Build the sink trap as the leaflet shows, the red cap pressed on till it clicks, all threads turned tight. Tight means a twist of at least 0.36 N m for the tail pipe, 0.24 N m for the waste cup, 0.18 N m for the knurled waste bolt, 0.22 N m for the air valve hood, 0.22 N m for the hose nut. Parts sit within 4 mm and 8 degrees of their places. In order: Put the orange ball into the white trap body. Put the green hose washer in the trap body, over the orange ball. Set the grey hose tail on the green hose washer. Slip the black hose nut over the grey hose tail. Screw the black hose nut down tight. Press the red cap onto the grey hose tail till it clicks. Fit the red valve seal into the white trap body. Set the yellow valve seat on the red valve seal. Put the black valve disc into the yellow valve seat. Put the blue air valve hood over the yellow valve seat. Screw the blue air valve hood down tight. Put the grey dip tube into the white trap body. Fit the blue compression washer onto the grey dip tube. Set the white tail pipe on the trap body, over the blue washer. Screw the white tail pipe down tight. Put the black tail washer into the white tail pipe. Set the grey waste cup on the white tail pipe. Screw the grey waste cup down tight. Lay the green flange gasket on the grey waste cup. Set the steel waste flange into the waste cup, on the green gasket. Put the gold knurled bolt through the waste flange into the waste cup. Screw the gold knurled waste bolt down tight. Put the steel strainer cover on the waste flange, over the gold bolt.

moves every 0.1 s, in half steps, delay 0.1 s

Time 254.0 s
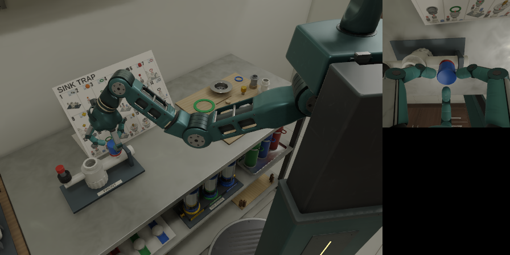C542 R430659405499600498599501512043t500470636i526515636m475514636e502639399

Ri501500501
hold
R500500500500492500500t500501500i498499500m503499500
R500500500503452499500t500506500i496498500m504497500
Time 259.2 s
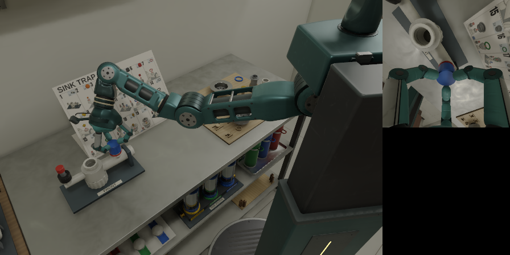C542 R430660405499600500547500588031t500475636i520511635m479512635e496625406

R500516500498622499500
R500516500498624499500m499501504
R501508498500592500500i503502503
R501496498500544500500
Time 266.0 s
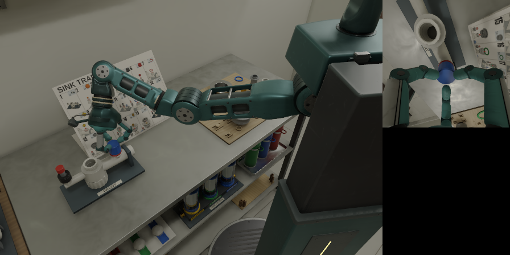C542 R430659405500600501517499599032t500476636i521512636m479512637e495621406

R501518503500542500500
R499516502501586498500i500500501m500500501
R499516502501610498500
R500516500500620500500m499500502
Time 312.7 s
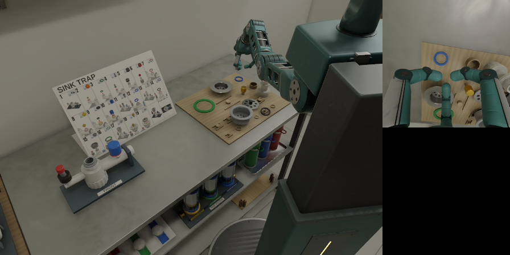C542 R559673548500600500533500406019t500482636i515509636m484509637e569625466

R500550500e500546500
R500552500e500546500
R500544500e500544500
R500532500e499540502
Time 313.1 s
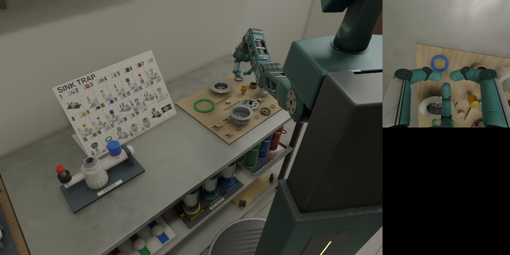C542 R559683548500600500533500406019t500482636i515509636m484509637e569634466

R500514500e499524502
hold
hold
hold
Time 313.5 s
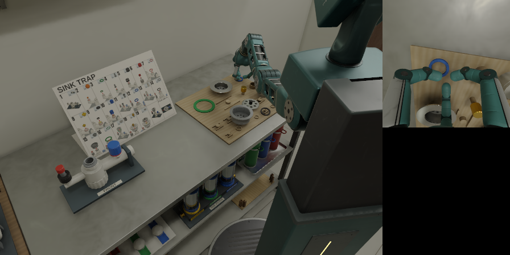C542 R559687548500600500533500406019t500482636i515509636m484509637e569640466

hold
hold
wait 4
R501508498
R501516496
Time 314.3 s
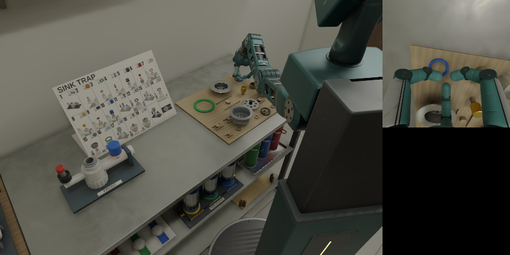C542 R559687548500600500533500406019t500482636i515509636m484509637e569640466

R501520498
R502520501
R500518500
R500516500
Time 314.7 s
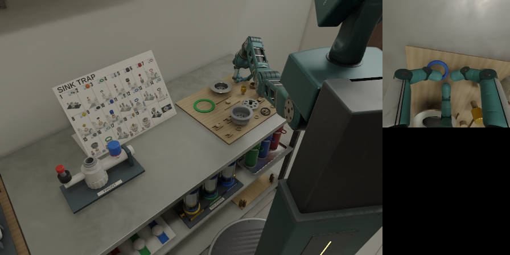C542 R559691548500600500533500406019t500482636i515509636m484509637e569641465

R500510500
R500510500
Rt500499501
Ri501501500
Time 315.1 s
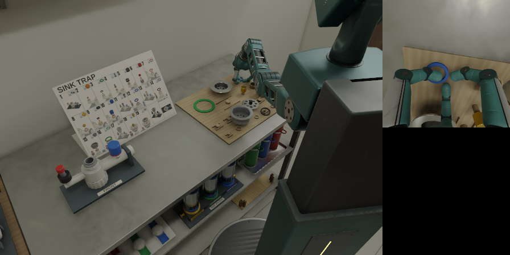C542 R559693548500600501533501406019t500483636i515509636m484509636e569642465

hold
Rt500498501
Rt500502500i498499500m502499500
Rt500505500i496498500m504498500
R501508498
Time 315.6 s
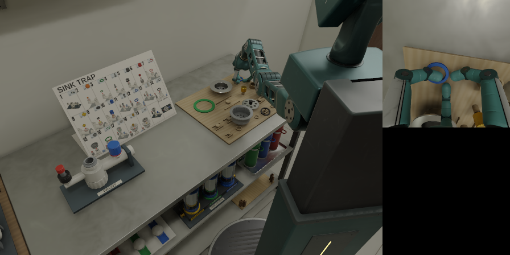C542 R559693548499600501533501406018t500483636i515509636m485509636e569642465

Rt500504500i496498500m504498500
R501508496t500504500i501500500m504498500
Rt500504500m504498500
Rt500504501m504498501
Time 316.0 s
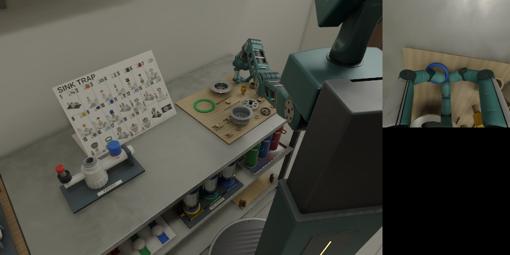C542 R559693548500600501533501406009t500488636i512507636m490506636e569642465

R501506498t500499500i499499500m501500500
Rt500501498i496497498m503498497
Rt500503497i494497497m505497496
Rt500503498m504498497
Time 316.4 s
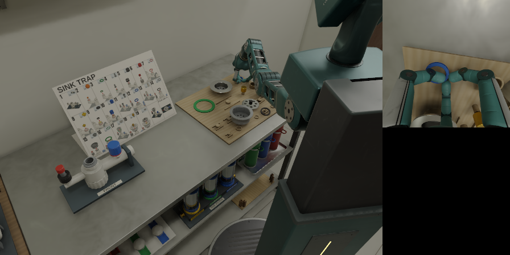C542 R559693548500600500533500406007t500489636i511507635m490506636e569642465

Rm505497497
Ri498499499m504497497
hold
hold
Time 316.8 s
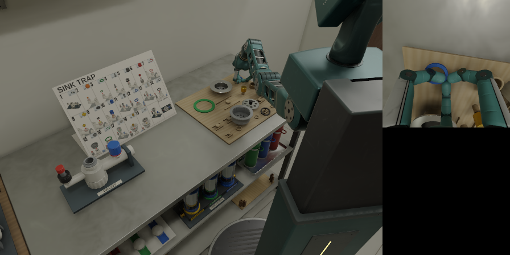C542 R559693548500600500533500406006t500489636i510506635m491505636e569642465

R501490498
R501472498
R501452496
R501438490
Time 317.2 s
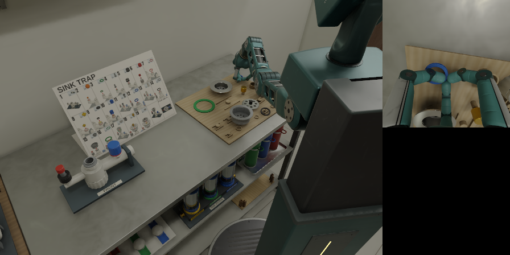C542 R559689547500600500533500406006t500489636i510506635m491505636e569642465

R503424480
R503414472
R504412463t500504498i499499499m504496497
R504414457i499499499m504496497
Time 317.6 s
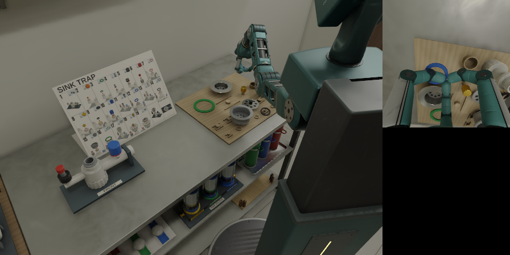C542 R560673543500600501533501406006t500489636i510506635m491505636e569642465

R503424453m504496497
R505436455m503496497
R504450463t500504497i499499500m503496497
R503462472i499499500m503496497
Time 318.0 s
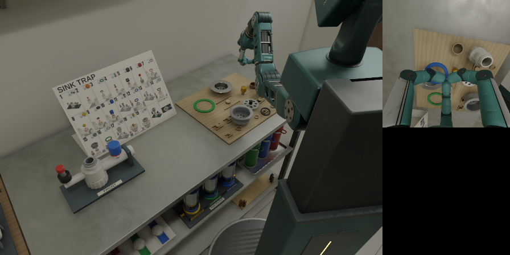C542 R561657533500600501533501405006t500489636i510506635m491505636e569642465

R502480482m503496497
Ri500499500m503496497
Ri500499500m503496498
Ri500499500m502496498
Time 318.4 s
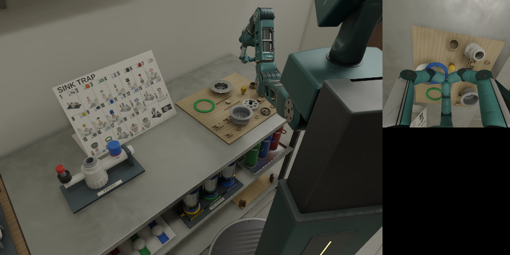C542 R561654530500600500533500405006t500489636i510506635m491505636e570642465

R499498502i500499500m502496497
R500490500i500499500m502496497e497488501
R500474500i500499500m502496497e498474499
R500458500i500499500m502496497e498460499
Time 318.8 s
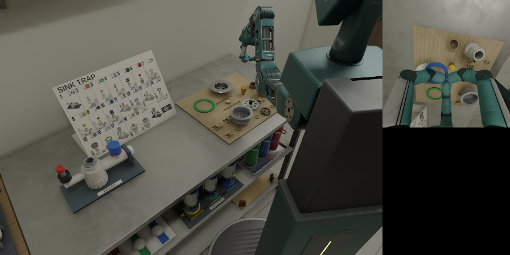C542 R561652530500600500533500406006t500489636i510506635m491505636e570640465

R500450500i500499500m502496497e499452502
R501448498i501499500m502495497e499452502
R500454500i501499500m502495497e499456502
R500462500t500504496i501499500m502495497e498460499
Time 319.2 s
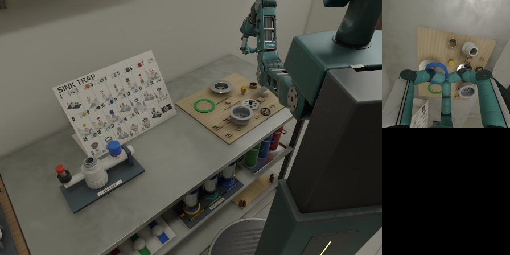C542 R561641530500600500533500406006t500489636i510506635m491505635e570631466

R500470500i501499500m502496497e499466497
R500482500t500504497i497498498m503496498e499478496
Rm503496498
Ri499499499m502496498
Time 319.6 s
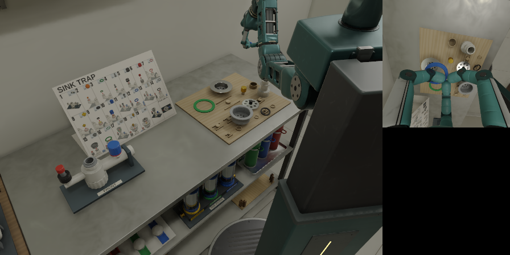C542 R561636530500600500533500405006t500488636i510506635m491505635e570624465

Rm502496498
Rm502496498
Rm502496498
Rm502496498 B500500503
Rm502496498 B500500510
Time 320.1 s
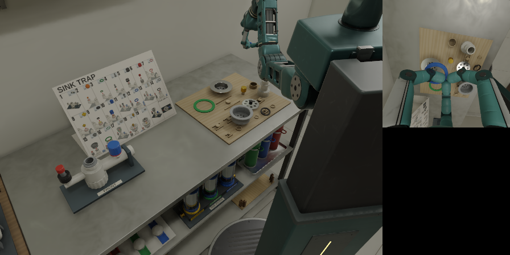C542 R561636530500600500533500406005t500488636i510506635m491505635e570624465

Ri499499499m502496498 B500500520
R496500499m501496498 B500500529
Ri499499499m501496499 B500500537
Ri499499499m501496499 B500500544
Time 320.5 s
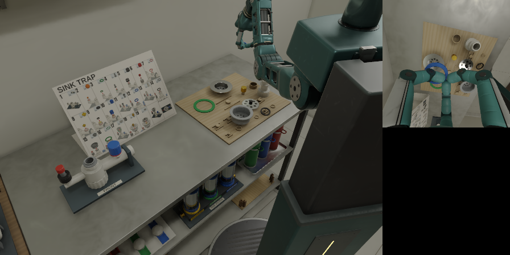C542 R553636529500600500537500407005t500488636i510506635m491505635e564624465

R498500499i499499499m501496499 B500500551
Ri499499499m501496499 B500500558
Ri499499499m501496499 B500500564
Ri499499499m501496499 B500500569
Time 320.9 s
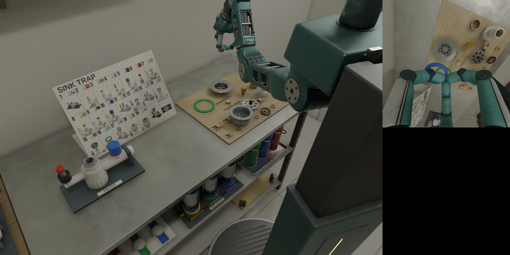C542 R529636524500600500551500414005t500488636i510506635m491505636e550624462

R498498499i499498499m501496499 B500500574
Ri499498499m501496499 B500500578
Rt500505496i499498499m501496498 B500500581
Ri499498499m501496499 B500500583
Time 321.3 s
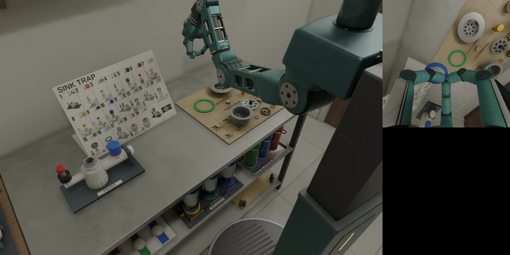C542 R495636509500600500568500427005t500488636i510505635m491505636e529624454

Ri500498499m501496499 B500500583
R500500500i500498499m501496499 B500500583
Ri500498499m501496499 B500500583
Ri500498499m501496499 B500500582
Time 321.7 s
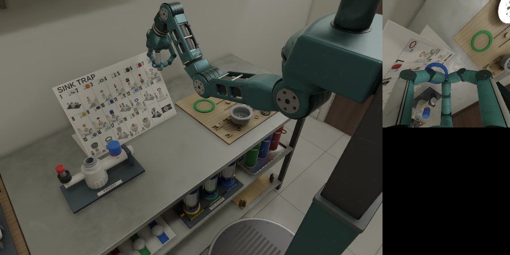C542 R462636485500600500584500446005t500488636i510506635m491505636e509624440

Ri500498499m501496499 B500500579
Ri500498499m501497499 B500500575
Ri500498499m501497499 B500500570
Ri500498499m501497499 B500500565
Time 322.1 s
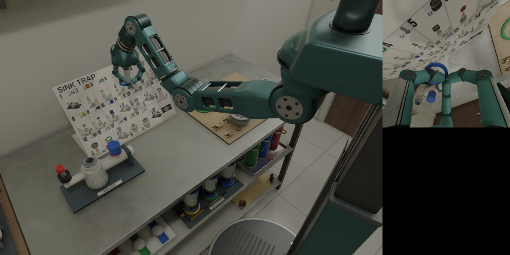C542 R437636455500600500594500467005t500488636i510506635m491505636e494624422

Ri500498499m501497499 B500500559
Ri500498499m501497499 B500500553
Ri500498499m501497499 B500500545
R501500503i500498499m501497499 B500500538
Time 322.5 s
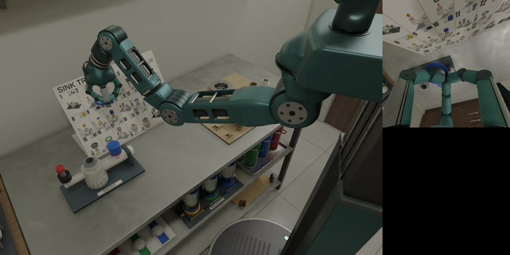C542 R424636429500600500599500485005t500488636i510506635m491505636e485624406

Ri500498499m501497499 B500500530
R501500503i500497499m501497499 B500500521
Ri500497499m501497499 B500500512
R501500503i500497499m501497499
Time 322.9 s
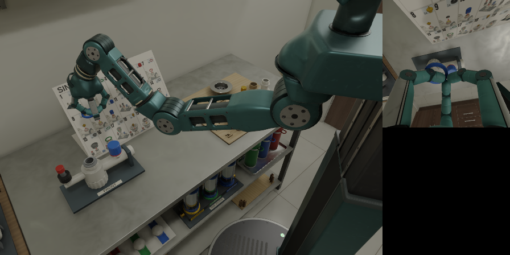C542 R419636414500600500600500494005t500488636i510506635m491505636e482624398

Ri500497499m501497499
Ri500497499m501497499
Ri500497499m501497499
Ri500497499m501497499
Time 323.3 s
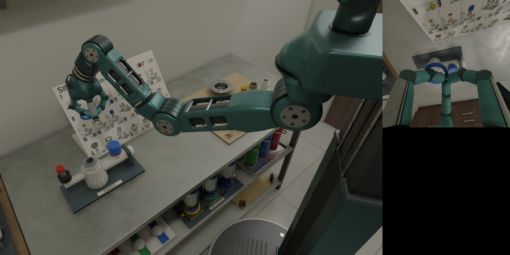C542 R418636413500600500600500495005t500488636i510506635m491505636e482624397

Ri500497499m501497499
Ri500497499m501497499
Ri500497499m500497499
Ri500497499m500497499
Ri500497499m500497499
R499502497i500497499m501497499
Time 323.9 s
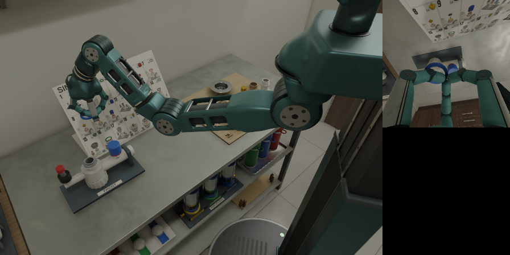C542 R418636414500600500600500495005t500489636i510506635m491505635e482624397

R498512489500496500500i500497499m501497499
R496524475501492498500i500497499m501497499
R491536463501486498500i500497499m500497499
R489544456499480496500i500497499m500497499
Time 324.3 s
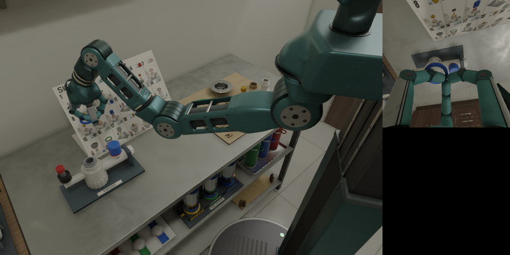C542 R418640410501600500600499499005t500489636i510506635m491505635e482625396

R491552451500474494500i500497499m500497499
R496558450500472494500i500497499m500497499
R500560449499472496500i500497499m500497500
R505556455501476496500i500497499m500497500
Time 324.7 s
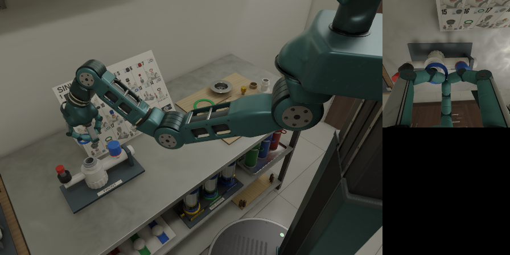C542 R416651400505600501598495518005t500489636i510506635m491505635e483630390

R506548462501484498500i500497499m500497500
R505538472501490498500i500497499m500497499
R503530484i500497499m500497499
R502520494500498500500i500497499m500497499
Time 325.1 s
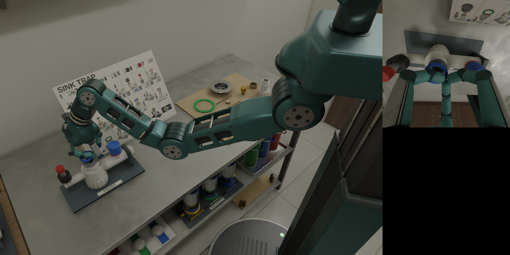C542 R417661392507600502596493529005t500489636i510506635m491505635e485637386

Ri500497499m500497500
R500502500i500497499m500497500
Ri500497499m500497500
Ri500497499m500497499
Ri500497499m500497499
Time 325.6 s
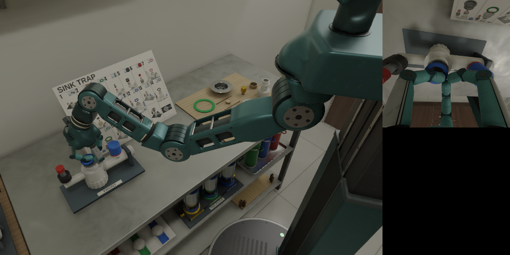C542 R418663392507600502595493529005t500489636i510506635m491505635e486638385

Ri500497499m500497499
Ri500497499m500497500
Ri500497499m500497500
Ri500497499m500497500
Ri500497499m500497499
R499500502i500497499m500497499
R501502503i500497499m500497499
R501504503i500497499m500497500
R501506503i500497499m500497500
R502506501i500497499m500497500
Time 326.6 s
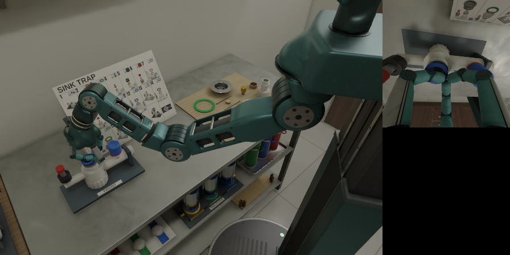C542 R418664392507600502595493529005t500489636i510506635m491505636e486639385

Ri500497499m500497499
R502500501i500497499m500497499
R504500501i500497499m500497499
Ri500497499m500497499
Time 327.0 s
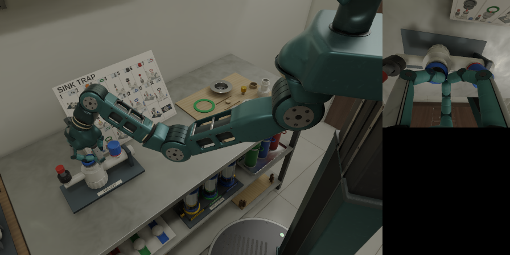C542 R418664393507600502595493529005t500489636i510506635m491505635e487639385

R502500501i500497499m500497499
Ri500497499m500497500
Ri500497499m500497500
Ri500497499m500497499
Rt500503497i500498499m500498499
Rt500501500i500499500m500499500
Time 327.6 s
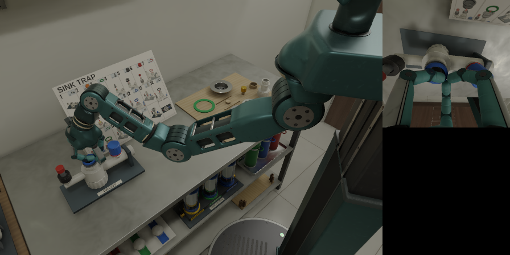C542 R418664393507600502595493529005t500489636i510506635m491505636e487639385

Rt500499500i501500500m499500500
Rt500498500i502501500m498501500
Rt500497500i502501500m498501500
Rt500497500i503502500m497502500
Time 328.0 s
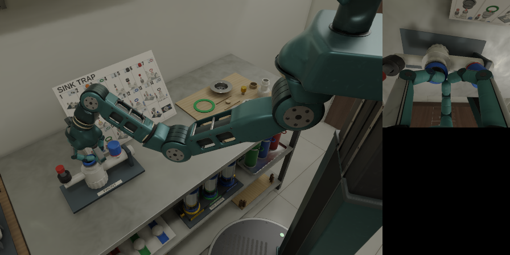C542 R418664393507600502595493529007t500487636i510506635m491505636e487639385

Ri502501500m497502500
Ri502501501
Rt500499500m498501501
hold
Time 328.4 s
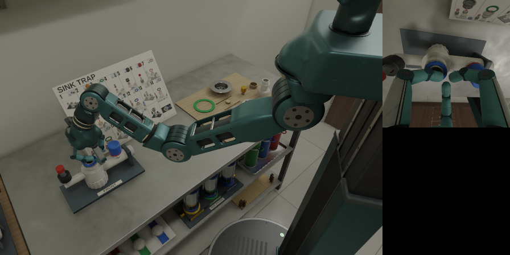C542 R418664393507600502595493529014t500485636i513508635m487507636e487639385

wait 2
R503480509500502500500t500496500i504502501m496502500
R510462520500504500500t500490500i509505501m491505500
R520458541500508500500t500489501i510506501m490505500
R532464561500514500500t500493500i507504500
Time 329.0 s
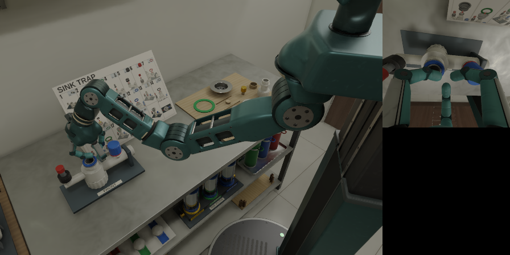C542 R419660395507600502596493528023t500480636i517510636m483510636e486638387

R541470579498518499500t500497500
R548476588498520499500
R553482592500522500500
R557488593500524500500
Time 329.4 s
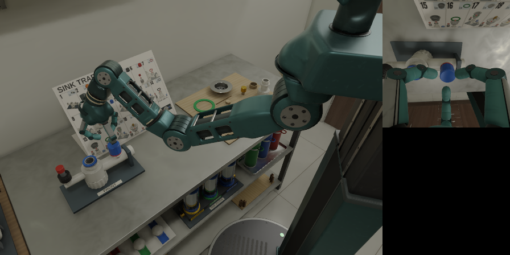C542 R428654410506600500599494516039t500472636i524514636m476514636e489638396

R557492593500524500500
R558494591502524501500
R563496589502524501500
R565498588500524500500
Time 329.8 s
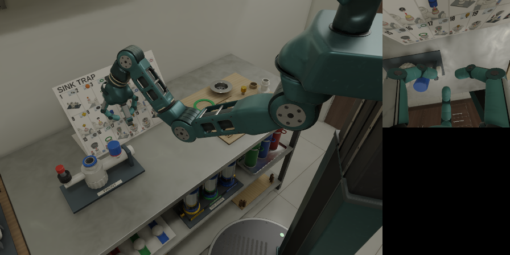C542 R440652430505600499600494498039t500472636i524514636m476514636e495639407

R569502584500524500500
R570504581500524500500
R575506578502524501500
R578508577502524501500
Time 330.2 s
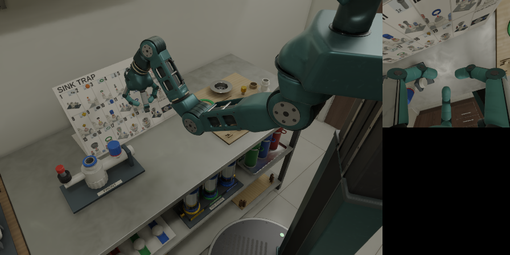C542 R454652448505600498598495480039t500472636i524514636m476514636e504641417

R581510572500524500500
R583510568500524500500
R586514565502526501500
R587514561502526501500
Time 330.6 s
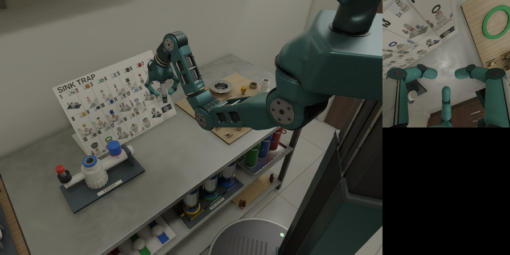C542 R472654464503600498593496463039t500472636i524514636m476514636e514644424

R590514558502524501500
R593514555502524501500
R594514553502524501500
R595514551500526500500
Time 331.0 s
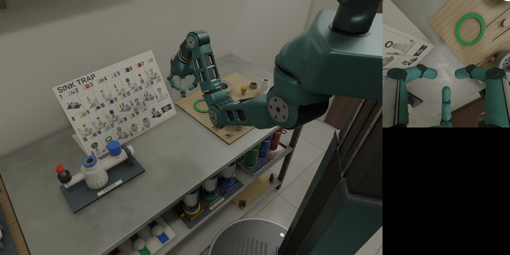C542 R491657477502600498584497446039t500472636i524514636m476514636e526647429

R595514549500526500500
R596514547502524501500
R598512548502524501500
R597512545500524500500
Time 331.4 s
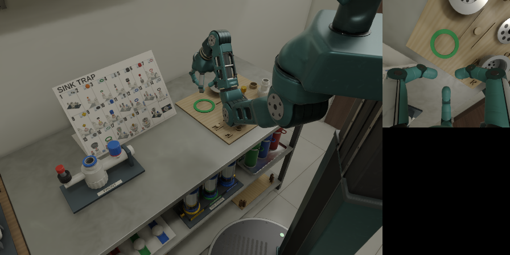C542 R512660487501600498573498431039t500472636i524514636m476514636e538649432

R597510545503524499500
R599510544503524499500
R599510544502524501500
R600510542502524501500
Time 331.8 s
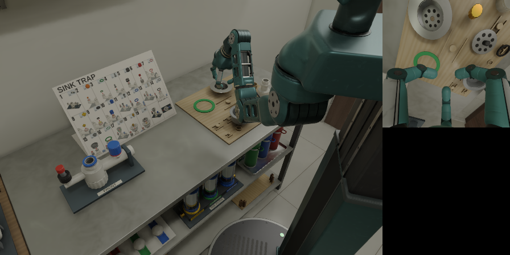C542 R533662497500600499559499419039t500472636i524514636m476514636e549649435

R598510541502524501500
R600512542501522498500
R600510542501520498500
R598510541503520499500
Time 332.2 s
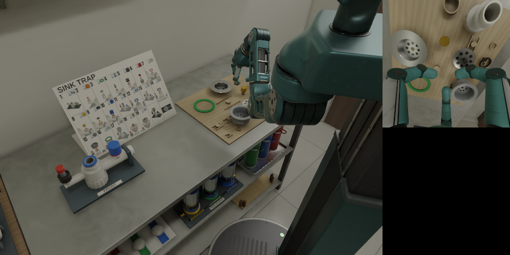C542 R554665506499600499544499410039t500472636i524514636m476514636e560646438

R592510540502520501500
R583512534502516501500
R571510528503514499500
R556510521501510498500
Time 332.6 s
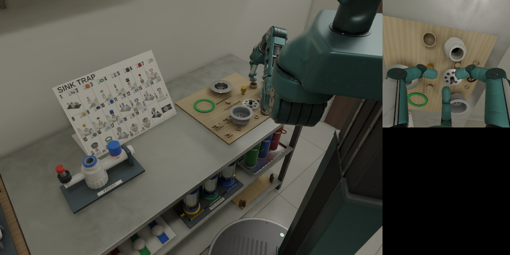C542 R574667515499600499532500405039t500472636i524514636m476514636e570640441

R535510514501506498500
R518512508
R508508503500502500500
hold
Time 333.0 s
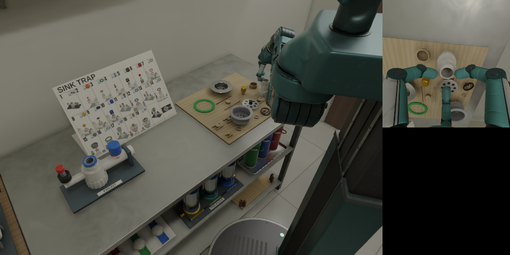C542 R583670518500600500526500404039t500472636i524514636m476514636e574637442

hold
hold
hold
R498508499503500499500
R498516499
